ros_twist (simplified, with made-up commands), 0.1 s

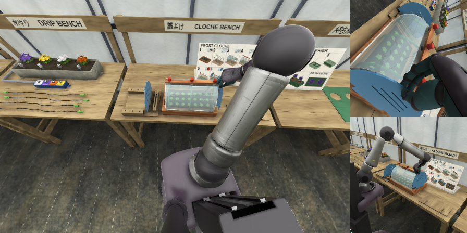R 478 -254 233, 33 -8 -94, 24 97 0, 0, tips 16 42 123, 24 56 125, 6 56 125, -10 43 56, -22 42 50. Base. Camera 8 138 787, 50 -11 -86, -21 -98 0

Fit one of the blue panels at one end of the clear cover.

twist: {linear: {x: 0.000, y: 0.000, z: 0.000}, angular: {x: 0.00, y: 0.00, z: 0.00}}
gripper: {position: 0.000}
thumb: {thumb_x: 0.000, thumb_y: 0.000, thumb_z: 0.000}
index: {index_x: 0.000, index_y: 0.000, index_z: 0.000}
middle: {middle_x: 0.000, middle_y: 0.000, middle_z: 0.000}
ring: {ring_x: 0.000, ring_y: 0.000, ring_z: 0.000}
little: {little_x: 0.000, little_y: 0.000, little_z: 0.000}
cmd_vel: {linear: {x: 0.000, y: 0.000}, angular: {z: 0.00}}
